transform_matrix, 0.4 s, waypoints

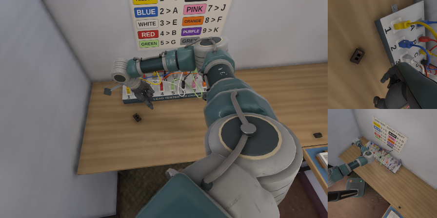R 433 -293 96, -77 -9 -64, 60 -46 -66, 22, tips 15 21 124, 15 73 126, 6 43 74, -10 40 66, -21 39 60. Base. Head -45 57. Camera 103 -54 697, 38 -38 -84, -71 -71 0
matrix: 0.232 0.599 -0.766 0.433 0.886 -0.456 -0.089 -0.293 -0.402 -0.658 -0.636 0.096; gripper: 0.022; thumb: 0.015 0.021 0.124; index: 0.015 0.073 0.126; middle: 0.006 0.043 0.074; ring: -0.010 0.040 0.066; little: -0.021 0.039 0.060
base: 0.000 0.000 0.000
head: -0.783 1.001

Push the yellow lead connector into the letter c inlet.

matrix: 0.362 0.571 -0.737 0.406 0.823 -0.566 -0.034 -0.245 -0.437 -0.595 -0.675 0.093; gripper: 0.029; thumb: 0.015 0.016 0.124; index: 0.015 0.077 0.125; middle: 0.006 0.044 0.074; ring: -0.010 0.040 0.065
